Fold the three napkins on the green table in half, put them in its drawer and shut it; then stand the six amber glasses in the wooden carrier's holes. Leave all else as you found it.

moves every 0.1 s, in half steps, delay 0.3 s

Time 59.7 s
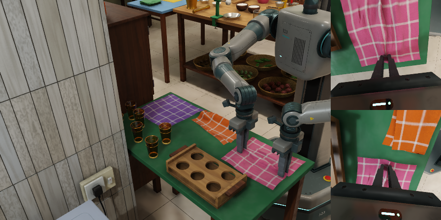C532 R566725525500600500576500565016e555656609 L598725486499600500576501565015e678634470

L504508501
R500508502
R500508502498500500496 L504506501500500498496
R500506502
R498506502500500500504 L502506502500500498504
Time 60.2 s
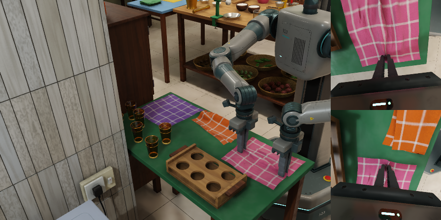C532 R566725525500600500576500565010e555656609 L598725486499600500576501565010e678634470

hold
R498508502500500500495 L502508502500500500495
hold
R498506502 L504506501
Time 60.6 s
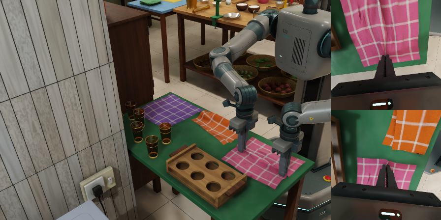C532 R566725525500600500576500565005e555656609 L598725486500600499576501565003e678634470

hold
hold
hold
L502508502
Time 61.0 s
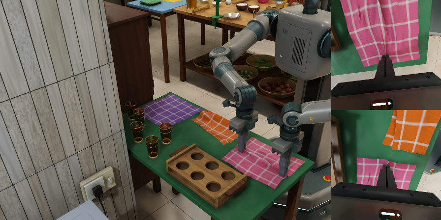C532 R566725525500600500576500565002e555656609 L598725486499600499576501565002e678634470

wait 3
R498498502 L502498502
R498488500 L502488500
R496472499 L500472498
R494454499 L498456496
R492440497 L496442497500502498500
R491436495 L491436495
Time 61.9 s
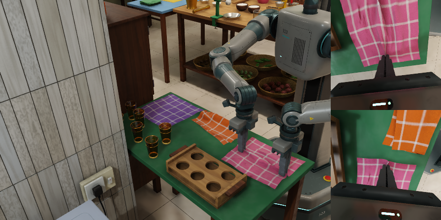C532 R566725524500600500576500565002e555655609 L598725486500600500576501565002e678634470

R487436494 L489434491
R487436490 L487436490
R484438488 L484436488
R482438486 L482438484500500500500e484476502
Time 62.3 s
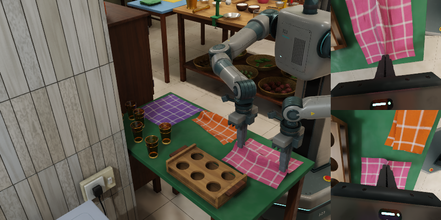C532 R564716523500600500576500565002e554649608 L597717485500600500576500565002e678631470

R480440484 L480440482e480476503
R476440483 L477440481e478476503
R476442483 L475440481e474480503
R476446483 L478444483e480478505
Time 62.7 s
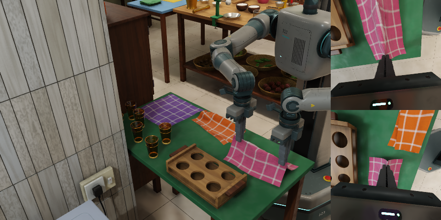C532 R562707521500600500576500565002e556643606 L594707483500600500576500565002e677627470

R485464490497502504500 L484466488496500502500
R494490497493502509500 L496492497493500507500
R505518507491500511500 L507518507491500509500
R514538516489500511500 L516536516489500511500
